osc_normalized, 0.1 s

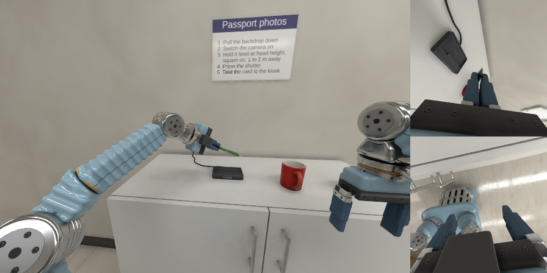R 344 -304 948, 0 0 -100, 0 -100 0, 94. L 584 25 1040, 67 -58 -47, 33 -34 88, 8. Camera 65 10 1200, 97 10 -23, 11 -99 0

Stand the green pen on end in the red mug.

[0.000, 0.000, 0.000, 0.000, 0.000, 0.000, -1.00, -0.014, -0.128, 0.041, 0.092, -0.126, -0.075, 0.99]
